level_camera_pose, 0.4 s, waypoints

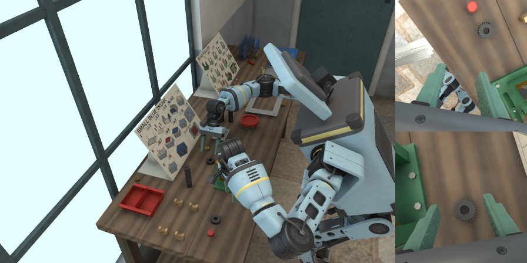R -17 1006 1114, -20 85 -49, -92 1 40, 59. L 58 882 740, 1 100 -1, -39 1 92, 42. Base. Camera 1083, -4 62 78, 100 7 0
R496752529480585451408501540059 L514721435501600499461501592042 B500500500

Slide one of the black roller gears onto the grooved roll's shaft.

R496767528480584450407499537059 L515721435
